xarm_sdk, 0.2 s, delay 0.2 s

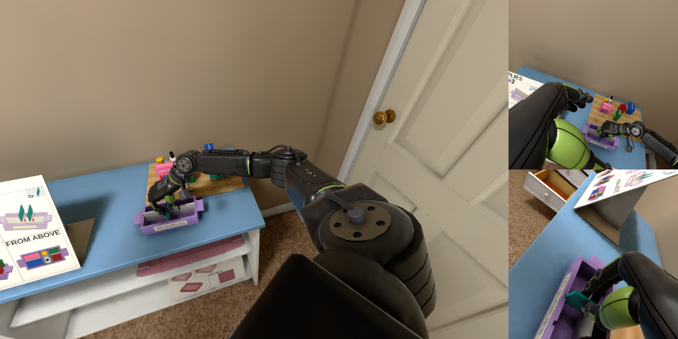R 584 -199 831, 7 5 -100, 59 80 8, 0, tips 15 39 124, 24 53 125, 7 53 125, -11 42 56, -22 42 51. L 441 82 1376, -12 -77 -62, -99 7 11, 96, tips 15 12 123, 21 -106 124, 4 -106 125, -13 -107 122, -28 -104 102. Base. Head -50 43. Camera 77 -64 1417, 47 -57 -68, -77 -64 0
right.set_servo_cartesian([584.2, -198.5, 831.3, 175.4, 1.8, 143.5])
right.set_gripper_position(0)
right.move_thumb(15.3, 38.8, 124.0)
right.move_index(24.4, 52.6, 125.3)
right.move_middle(6.9, 53.3, 125.2)
right.move_ring(-10.5, 42.4, 56.1)
right.move_little(-22.1, 41.8, 51.1)
left.set_servo_cartesian([440.6, 82.3, 1375.7, 170.0, -50.9, -86.2])
left.set_gripper_position(850)
left.move_thumb(15.0, 12.0, 123.1)
left.move_index(21.1, -105.6, 124.2)
left.move_middle(4.0, -106.2, 125.3)
left.move_ring(-12.6, -106.9, 121.5)
left.move_little(-28.1, -104.4, 102.2)
base.move(0.0, 0.0, 0.0)
head.move(-50.3, 42.6)

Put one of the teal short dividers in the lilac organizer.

right.set_servo_cartesian([584.4, -198.4, 815.4, 175.4, 1.8, 143.5])
right.move_thumb(17.0, 52.8, 118.9)
right.move_index(21.7, 45.1, 122.5)
right.move_middle(6.0, 46.6, 122.0)
right.move_ring(-10.2, 42.2, 56.3)
right.move_little(-21.6, 41.4, 51.4)
left.set_servo_cartesian([440.5, 82.4, 1375.7, 170.1, -51.0, -86.3])
base.move(-0.1, 0.0, 0.0)
